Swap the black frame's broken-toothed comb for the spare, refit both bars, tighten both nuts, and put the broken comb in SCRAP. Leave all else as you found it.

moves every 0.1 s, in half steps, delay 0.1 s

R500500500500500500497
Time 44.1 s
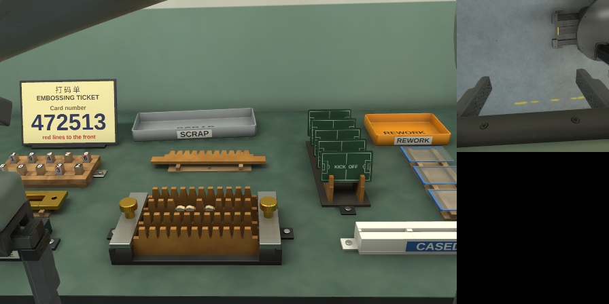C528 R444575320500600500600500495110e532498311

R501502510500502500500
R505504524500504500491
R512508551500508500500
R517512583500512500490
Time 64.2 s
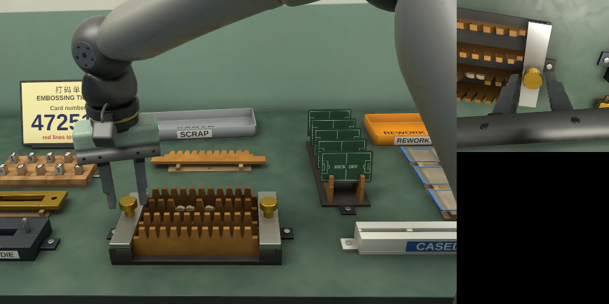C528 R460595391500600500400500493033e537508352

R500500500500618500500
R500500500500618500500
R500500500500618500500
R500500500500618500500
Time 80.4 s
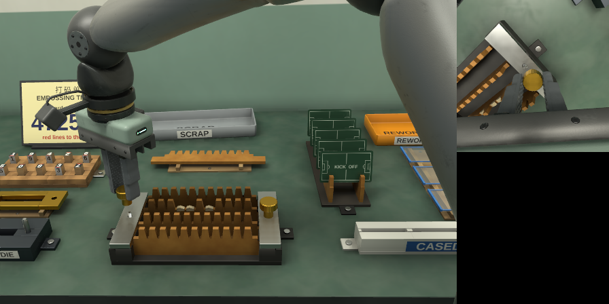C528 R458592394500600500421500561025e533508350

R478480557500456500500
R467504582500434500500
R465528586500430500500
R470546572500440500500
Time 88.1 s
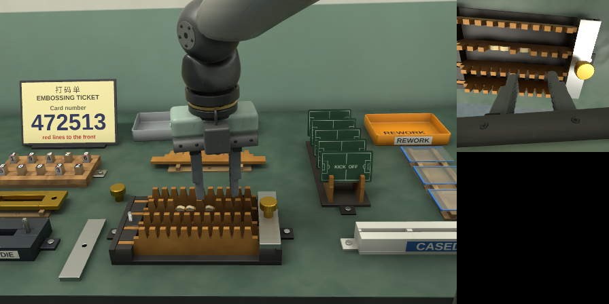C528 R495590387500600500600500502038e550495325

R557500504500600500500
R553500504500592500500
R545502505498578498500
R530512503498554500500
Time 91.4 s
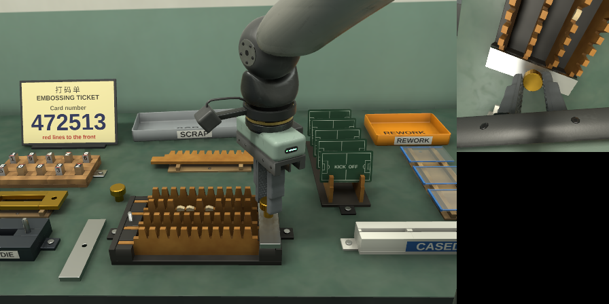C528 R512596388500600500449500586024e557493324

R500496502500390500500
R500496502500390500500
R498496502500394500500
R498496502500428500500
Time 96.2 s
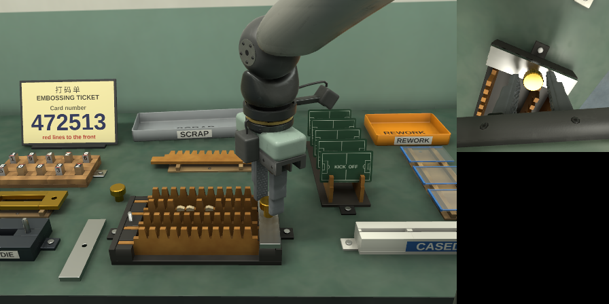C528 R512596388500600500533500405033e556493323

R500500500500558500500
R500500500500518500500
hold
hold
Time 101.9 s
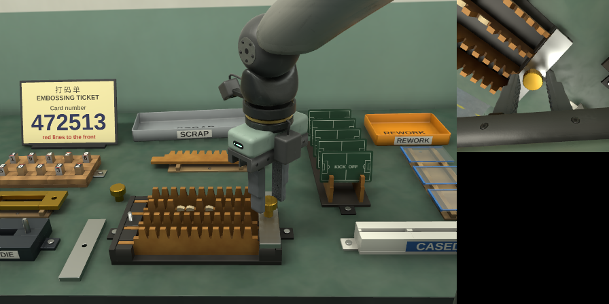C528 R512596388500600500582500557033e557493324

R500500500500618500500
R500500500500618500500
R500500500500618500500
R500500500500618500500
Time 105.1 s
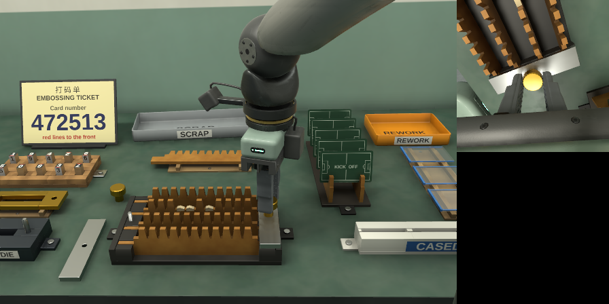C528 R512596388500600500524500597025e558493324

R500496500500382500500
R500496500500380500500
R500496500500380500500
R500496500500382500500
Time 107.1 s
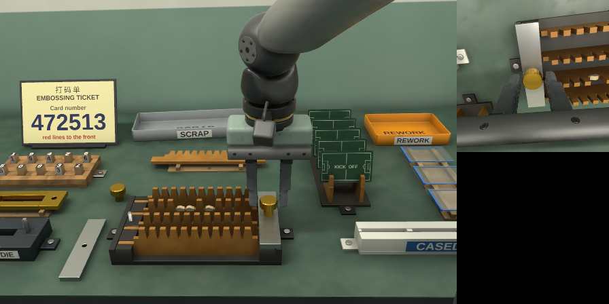C528 R512595388500600500402500518033e559493324

R500500500500618500500
R500500498500618500500
R502500500500618500500
R500500500500618500500
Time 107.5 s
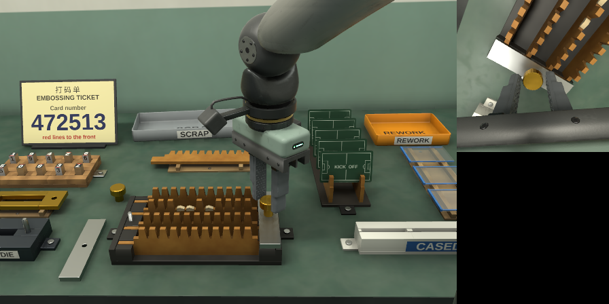C528 R512595388500600500453500588033e559493324

R500500500500620500500
R500500500500618500500
R500502500500618500500
R498502500500618500500
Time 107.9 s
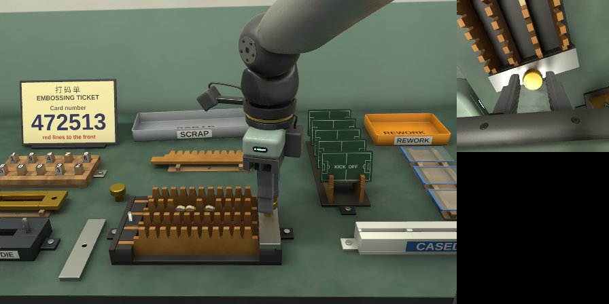C528 R512595388500600500540500592033e558493324

R500500500500618500500
R500500500500618502500
R500500500500618502500
R500500500500618500500
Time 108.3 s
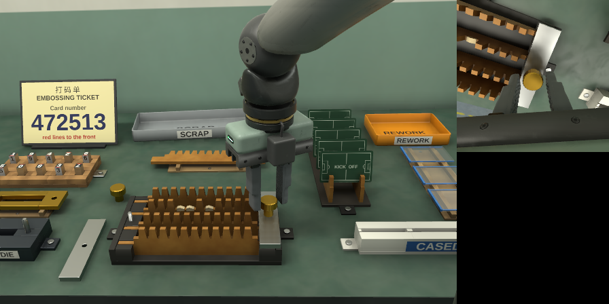C528 R512596388500600500597500526033e558493324

R500500500500618500500
R500500500500618500500
R500500500500618500500
R500500500500618500500
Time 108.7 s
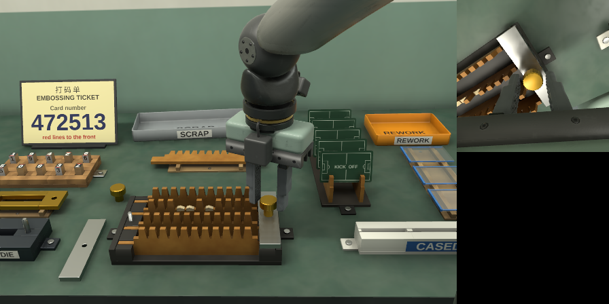C528 R512596388500600500581500441033e557493323

R500502500500618500500
R500502500500618500500
R500500500500610500500
R500500500500568500500
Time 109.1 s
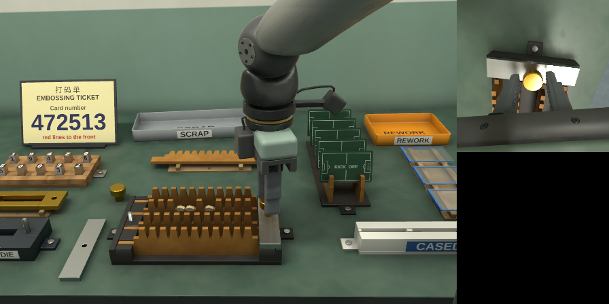C528 R512596388500600500505500400033e557493323

R500500500500524500500
hold
hold
R500500500500500500467
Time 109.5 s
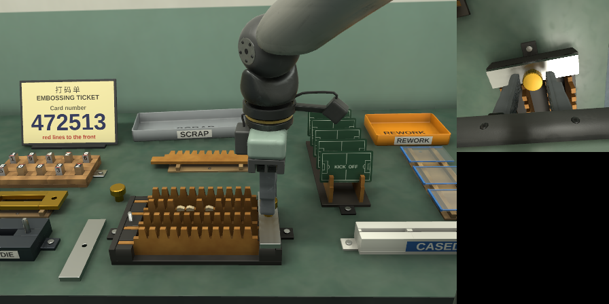C528 R512596388500600500484500401033e556493323

hold
hold
hold
R500500500500490500500
R500500500500450500500
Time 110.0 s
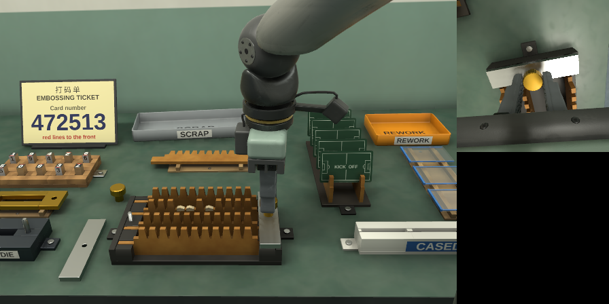C528 R512596388500600500484500401024e556493323

R500500500500406500500
R500498500500386502500
R500498500500382502500
R500498500500382500500
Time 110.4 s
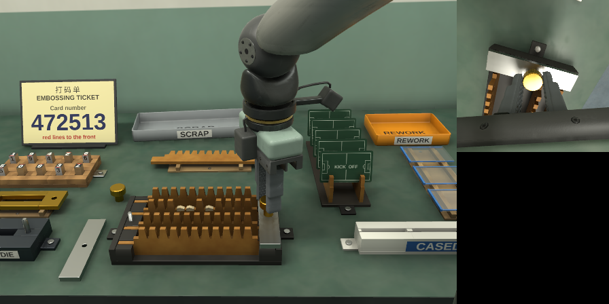C528 R512596388500600500542500409024e557493323

R500498500500382500500
R500498500500382500500
R500498500500382500500
R500498500500382500500
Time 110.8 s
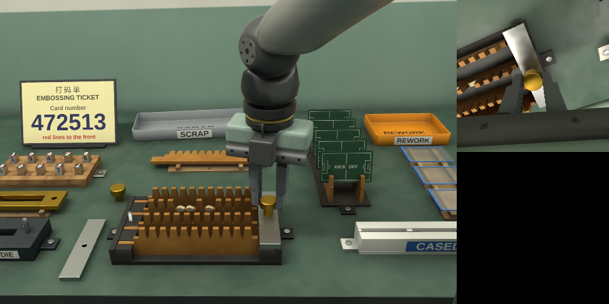C528 R512596388500600500597500477024e557493324

R500498500500382500500
R500498500500382500500
R500498500500382500500
R500496500500382500500
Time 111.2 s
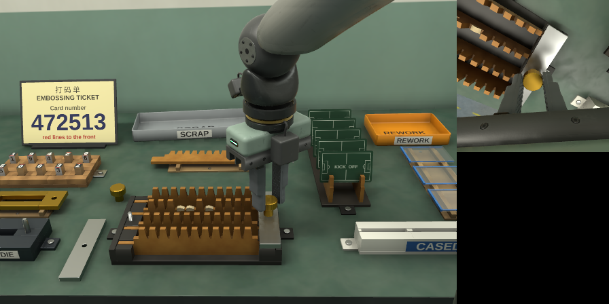C528 R512596388500600500579500561024e558493324

R500496500500380500500
R500496500500380500500
R500496500500382500500
R500496500500382500500
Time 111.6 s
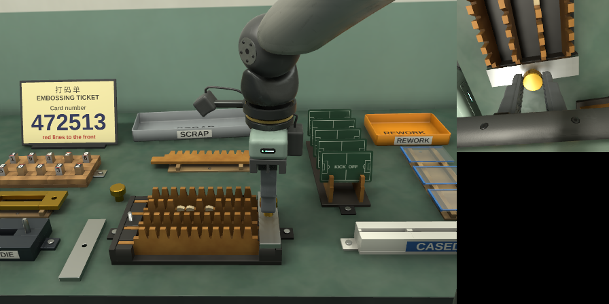C528 R512596388500600500501500600024e558493324

R500496500500382500500
R500496500500382500500
R500496500500382500500
R500496500500382500500
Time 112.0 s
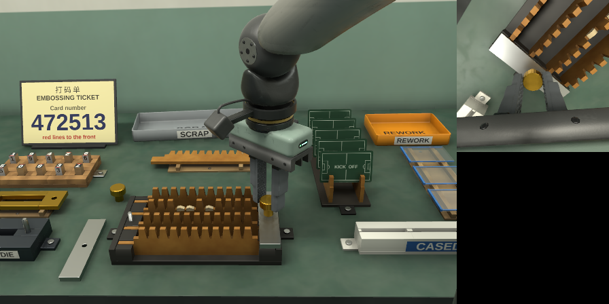C528 R512596388500600500423500563024e559493324

R500496500500382500500
R500494500500382500500
R500494500500390500500
R500494500500432500500
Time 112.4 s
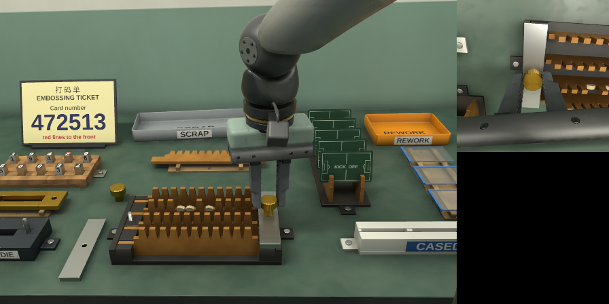C528 R512596388500600500402500479024e559493325

R500494500500476500500
hold
hold
R500494500500500500510
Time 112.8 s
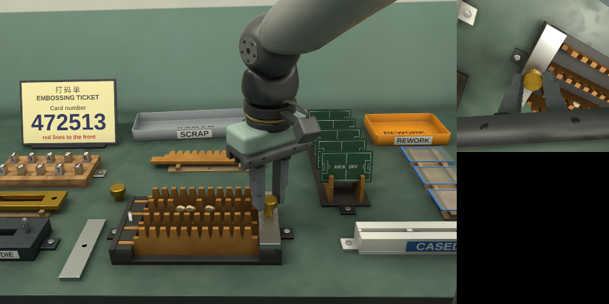C528 R512596388500600500413500451024e560493325

R500494500500500500509
hold
hold
R500502498500508500500
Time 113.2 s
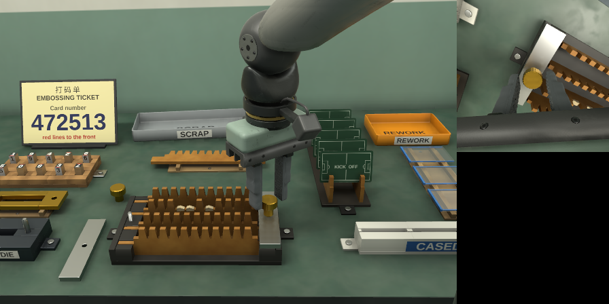C528 R512595388500600500413500451033e560493325

R500502498500550500500
R500502500500594500500
R502500500500614500500
R500500500500618500500
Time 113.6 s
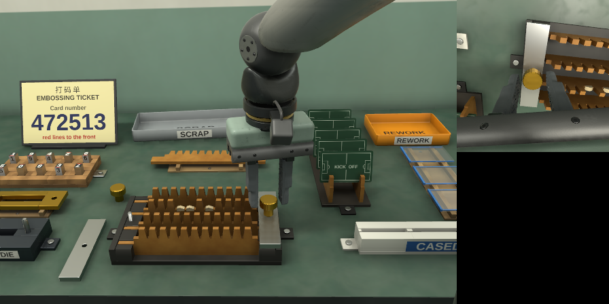C528 R512595388500600500400500496033e559493324

R500500500500618500500
R500502500498618500500
R500500500498618500500
R500500500500618500500
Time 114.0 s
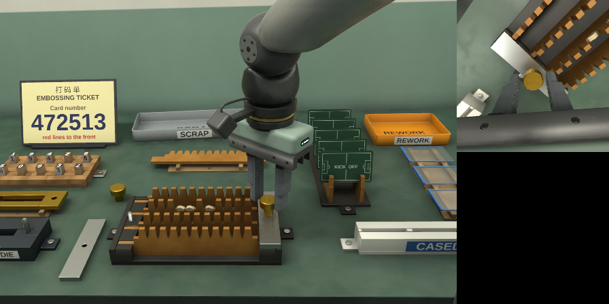C528 R512595388500600500435500576033e559493324

R500500500500618498500
R500500500500616500500
R500502500500618500500
R500500500500618500500
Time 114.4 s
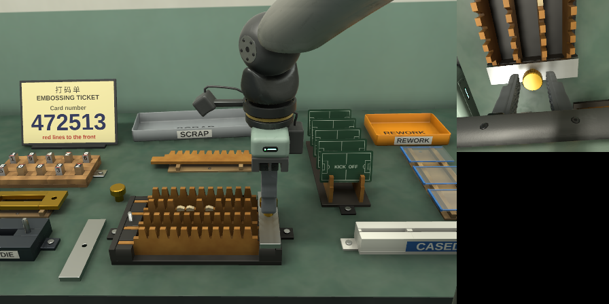C528 R512595388500600500518500598033e558493324

R500500500500618500500
R500500500500618500500
R500500500500618500500
R500502500500618500500
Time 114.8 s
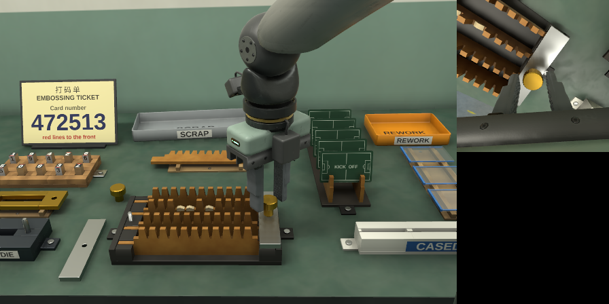C528 R512595388500600500588500547033e558493324

R500500500500618500500
R500500500500618500500
R500500500500618500500
R500500500500618502500
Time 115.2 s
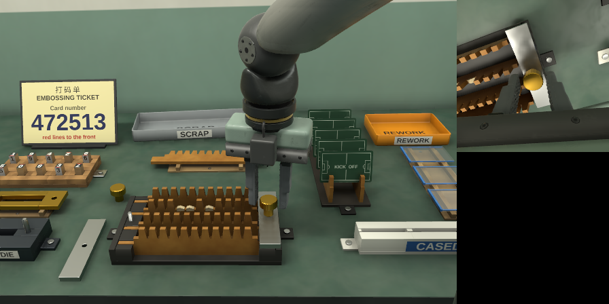C528 R512595388500600500592500461033e557493323

R500502500500618502500
R500500500500610500500
R500500500500568500500
R500500500500524500500
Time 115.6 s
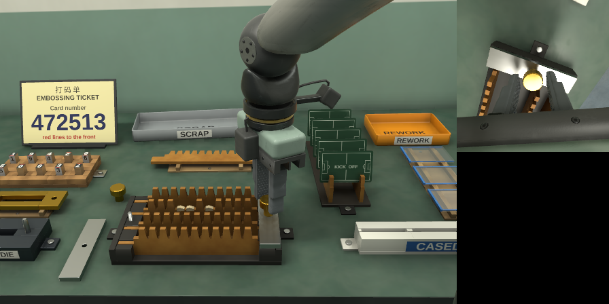C528 R512596388500600500534500406033e557493323

hold
hold
R500500500500498500467
hold
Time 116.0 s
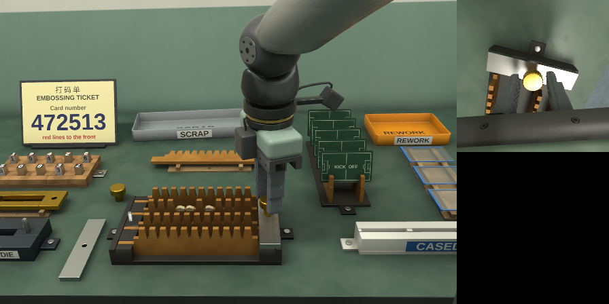C528 R512596388500600500529500404033e557493323

R500500500500500500500
hold
R500500500500492500500
R500500500500450500500
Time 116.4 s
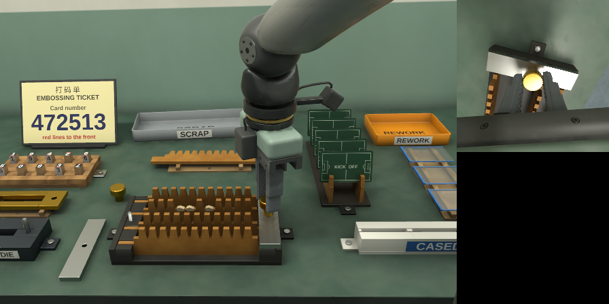C528 R512596388500600500530500405025e557493323

R500500500500406500500
R500500500500386500500
R500498500500382500500
R500498500500382500500
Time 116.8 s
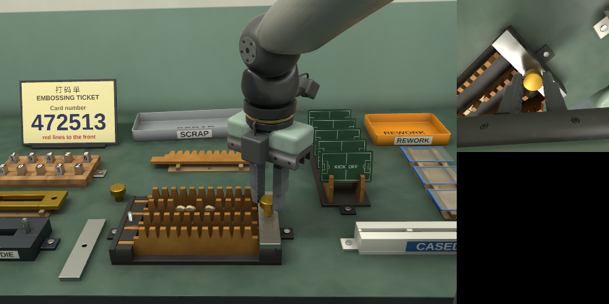C528 R512596388500600500584500446025e557493323

R500498500500382500500
R500498500500382500500
R500498500500382500500
R500498500500382500500
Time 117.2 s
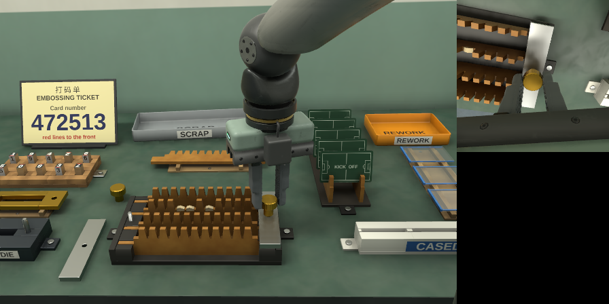C528 R512596388500600500595500532025e558493324

R500498500500382500500
R500498500500382500500
R500498500500382500500
R500496500500382500500
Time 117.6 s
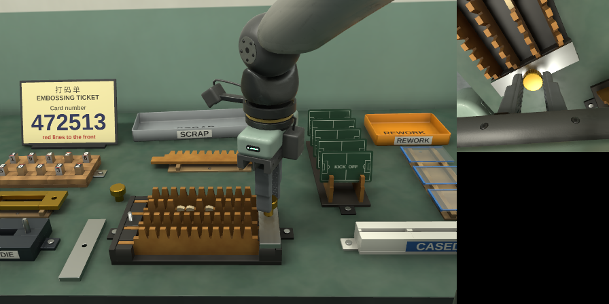C528 R512596388500600500534500594025e558493324

R500496500500382500500
R500496500500382500500
R500496500500382500500
R500496500500382500500
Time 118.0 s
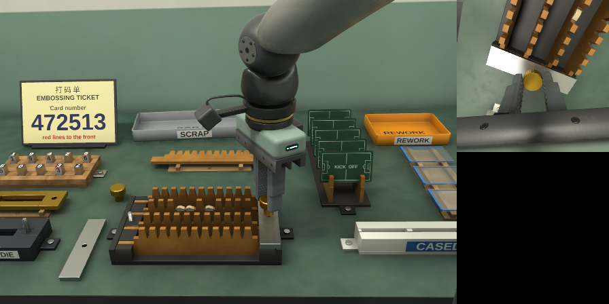C528 R512595388500600500448500585025e559493324

R500496500500382500500
R500496500500382500500
R500496500500382500500
R500496500500382500500
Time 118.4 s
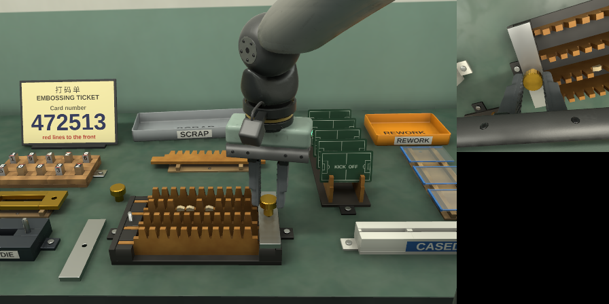C528 R512595388500600500401500513025e559493325

R500498500500390500500
R500500500500430500500
hold
hold
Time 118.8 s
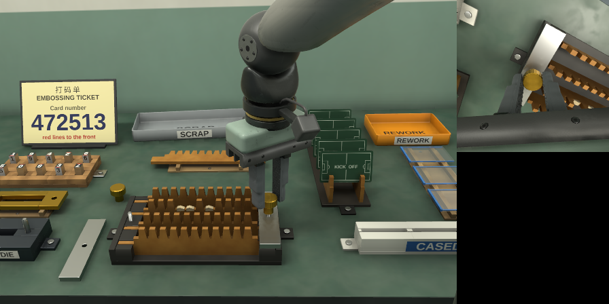C528 R512595388500600500413500451025e560493325

R500500500500500500500
hold
R500496500
R500484500
R503474506500504500500
R513474525500518500500
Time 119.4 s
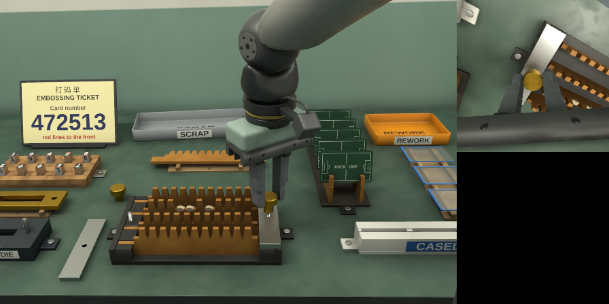C528 R512594388500600500413500450025e560493324

R525482547500532500500
R540492574500550500500
R550502591500562500500
R544522584500556500500
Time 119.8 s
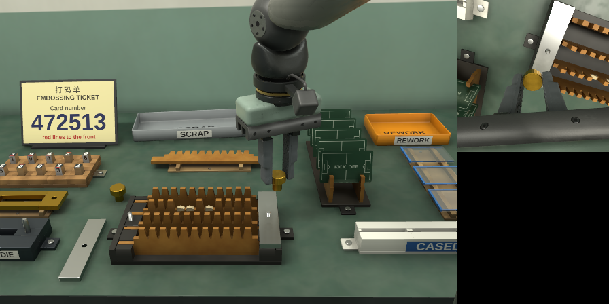C528 R517589398500600500404500473025e561494328

R531542561500542500500
R516560532500522500500
R507566511502508500500
R500550500
